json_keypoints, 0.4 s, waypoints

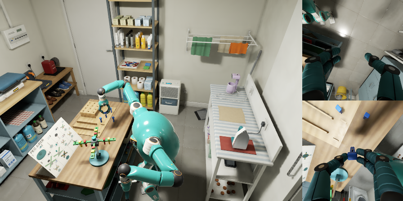R 343 -368 1063, 0 0 -100, -100 -7 0, 18, tips 0 -19 145, 12 16 146, -12 17 146. L 295 465 1042, 1 1 -100, 16 99 1, 59, tips 0 39 145, 12 -37 146, -12 -37 146. Base. Camera 322 1119 2201, -23 -78 -58, -96 29 -2
{"right": {"points": [342.9, -369.0, 1182.5, 361.9, -367.2, 1062.5, 323.6, -369.7, 1062.5], "thumb": [0.0, -19.0, 145.1], "index": [11.5, 16.4, 146.4], "middle": [-11.5, 16.6, 146.3]}, "left": {"points": [293.8, 464.0, 1161.8, 301.3, 504.1, 1042.2, 288.5, 425.9, 1041.4], "thumb": [0.0, 38.9, 145.4], "index": [11.5, -37.5, 146.3], "middle": [-11.5, -37.5, 146.3]}, "base": [0.0, 0.0, 0.000]}

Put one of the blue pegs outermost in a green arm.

{"right": {"points": [413.0, -242.2, 1258.0, 424.1, -241.1, 1138.0, 400.7, -238.5, 1138.1], "thumb": [0.0, -7.5, 140.6], "index": [11.5, 6.7, 143.3], "middle": [-11.5, 7.0, 143.2]}, "left": {"points": [293.7, 464.2, 1161.8, 301.3, 504.5, 1042.1, 288.5, 425.8, 1041.4], "thumb": [0.0, 39.1, 145.5], "index": [11.5, -37.8, 146.3], "middle": [-11.5, -37.8, 146.3]}, "base": [-0.1, 0.0, 0.000]}
